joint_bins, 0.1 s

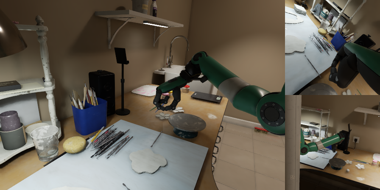R joints 88 13 94 39 -90 -67, 242 -520 126, 7 -5 -100, 96 -26 8, 0, tips 24 48 133, 28 67 135, 9 54 87. Camera 532 145 439, -25 -91 -32, -97 25 4

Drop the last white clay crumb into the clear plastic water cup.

118 125 132 124 135 139 0 128 128 128 128 128 128 128 128 128
